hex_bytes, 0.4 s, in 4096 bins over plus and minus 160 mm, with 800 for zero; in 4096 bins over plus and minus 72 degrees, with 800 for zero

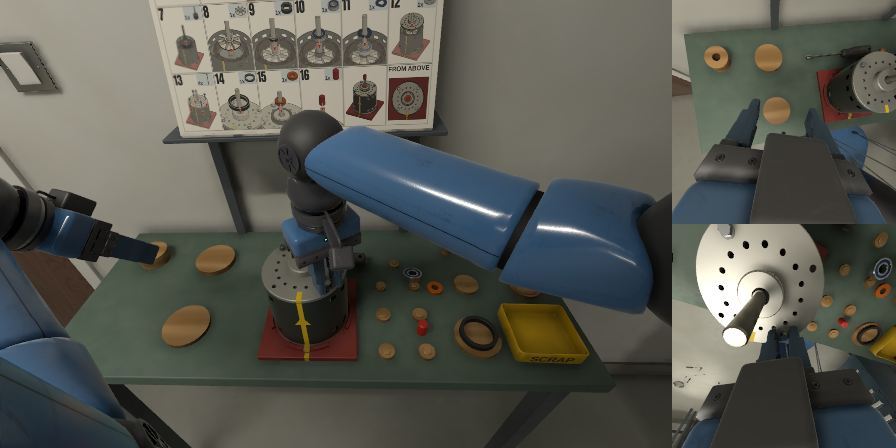R -32 373 318, 0 100 0, 88 -1 48, 18. L -321 304 332, 20 82 54, 94 0 -34, 66. Base. Camera 1314, -3 64 77, 100 5 0

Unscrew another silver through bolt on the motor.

8037FE7FB7FF800D90CFF8008008008008008004C4800800800
